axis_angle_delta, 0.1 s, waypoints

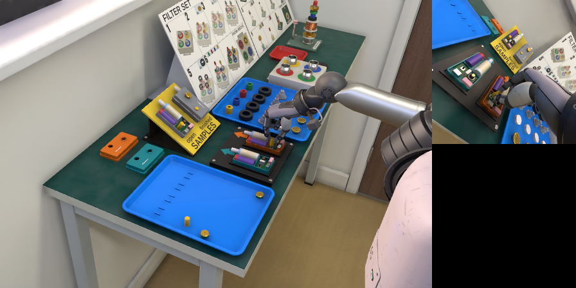R 319 -471 51, 6 -1 -100, 98 -18 6, 0, tips 13 30 105, 13 49 106, 5 37 56, -8 35 50. Base. Camera 259 443 697, 17 -78 -60, -96 -26 6

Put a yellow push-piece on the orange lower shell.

position: 0.0 0.1 -0.7; rotation: 0.69 -0.32 0.65 0.6; gripper: 0.0; thumb: 0.1 0.7 -0.2; index: 0.1 -0.7 -0.2; middle: 0.0 0.0 0.0; ring: 0.0 0.0 0.1
base: 0.0 0.1 0.0
